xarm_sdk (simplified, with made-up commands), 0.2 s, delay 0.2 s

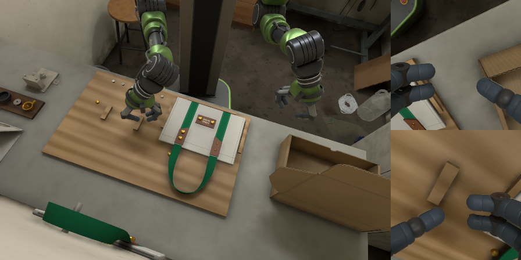R 503 -202 62, 7 -4 -100, -35 94 -6, 21, tips 0 -20 129, 12 19 131, -12 18 131. L 468 295 141, 0 0 -100, 70 71 -1, 41, tips 0 30 130, 12 -28 131, -12 -28 131. Base. Camera 913 -41 800, -46 3 -89, -6 100 7
right.set_servo_cartesian([502.5, -202.2, 62.1, -176.5, 3.0, -159.5])
right.set_gripper_position(144)
right.move_thumb(0.0, -19.9, 129.5)
right.move_index(11.5, 18.9, 130.6)
right.move_middle(-11.5, 18.3, 130.5)
left.set_servo_cartesian([468.1, 294.8, 140.8, -179.7, 0.0, 135.3])
left.set_gripper_position(277)
left.move_thumb(0.0, 29.7, 129.6)
left.move_index(11.5, -28.5, 130.6)
left.move_middle(-11.5, -28.5, 130.6)
base.move(0.0, 0.0, 0.0)

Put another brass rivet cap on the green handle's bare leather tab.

right.set_servo_cartesian([459.7, -306.6, 62.1, -178.2, 1.4, -151.7])
right.move_thumb(0.0, -20.0, 129.4)
right.move_index(11.5, 19.0, 130.5)
right.move_middle(-11.5, 18.2, 130.7)
left.set_servo_cartesian([468.0, 294.8, 140.9, -179.8, -0.1, 135.3])
left.set_gripper_position(278)
left.move_thumb(0.0, 29.6, 129.6)
left.move_index(11.5, -28.0, 130.5)
left.move_middle(-11.5, -28.0, 130.5)
base.move(-0.1, -0.1, 0.0)
